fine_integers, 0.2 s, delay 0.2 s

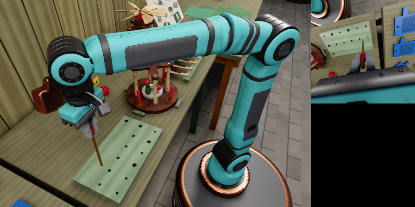R 319 519 267, 0 0 -100, -29 96 0, 15. Camera -76 694 742, 49 -54 -68, -75 -67 0
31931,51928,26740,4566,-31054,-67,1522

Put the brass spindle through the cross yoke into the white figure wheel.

36085,41835,29881,4949,-31017,26,626
